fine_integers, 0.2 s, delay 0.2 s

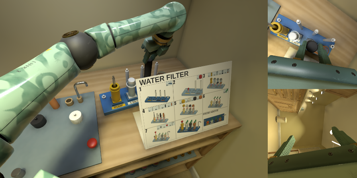R -191 -204 744, -79 54 29, 0 -47 88, 110. L 625 128 1109, 24 33 -91, 81 -59 1, 33. Base. Camera 127 26 1425, 67 23 -71, 33 -94 0
-19072,-20354,74427,10410,-12700,-21274,11000,62502,12821,110913,-25844,-13213,-5580,3299,0,0,0

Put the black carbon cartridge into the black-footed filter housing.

-19068,-20336,74432,10408,-12705,-21269,11000,62488,12797,106793,-25840,-13209,-5585,2450,-1,-1,-5
